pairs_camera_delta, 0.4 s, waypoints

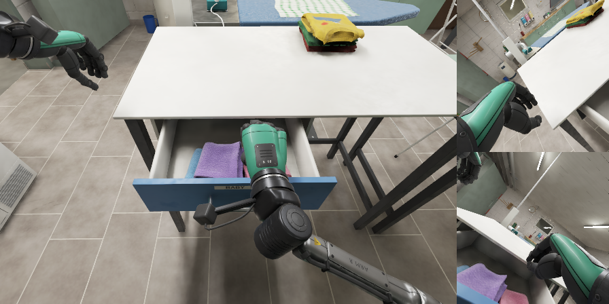R 41 -25 464, -5 -15 99, -4 -99 -15, 0, tips 15 43 123, 21 53 125, 4 51 125, -13 51 122, -28 53 109. L -299 -167 496, 11 48 87, -20 87 -46, 22, tips 15 -28 125, 21 -65 125, 4 -66 125, -13 -66 122, -27 -69 109. Base. Head 0 42. Camera 1283, 0 -64 -77

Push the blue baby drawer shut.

R: position x=+0 y=+2 z=-7 rotation rx=+0.3 ry=-0.3 rz=-0.4 thumb thumb_x=+0 thumb_y=+1 thumb_z=-1 index index_x=+0 index_y=-3 index_z=-1 middle middle_x=+0 middle_y=+0 middle_z=+0 ring ring_x=+0 ring_y=+0 ring_z=+0 | L: position x=+0 y=+2 z=-7 rotation rx=+1.4 ry=-0.3 rz=+0.1 grip=+1 thumb thumb_x=+0 thumb_y=+0 thumb_z=+0 index index_x=+0 index_y=+0 index_z=+0 middle middle_x=+0 middle_y=+0 middle_z=+0 ring ring_x=+0 ring_y=-1 ring_z=+0 little little_x=+0 little_y=+0 little_z=+0 | base forward=-85 left=+0 turn_left=-0.1 | head pan=+0.0 tilt=-0.1
